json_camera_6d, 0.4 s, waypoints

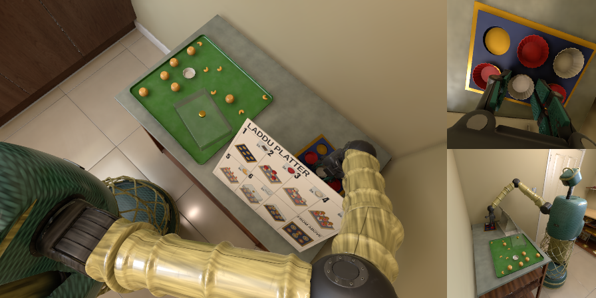R 376 80 927, -4 27 96, 61 77 -19, 50. Base. Camera 930, 4 -28 -96
{"arm": {"position": [0.376, 0.080, 0.927], "rotation": [0.793, -0.577, 0.197, 0.608, 0.769, -0.194], "gripper": 0.050}, "base": [0.000, 0.000, 0.000]}

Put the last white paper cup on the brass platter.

{"arm": {"position": [0.343, 0.041, 0.893], "rotation": [0.782, -0.589, 0.202, 0.621, 0.761, -0.186], "gripper": 0.060}, "base": [0.000, 0.000, 0.000]}
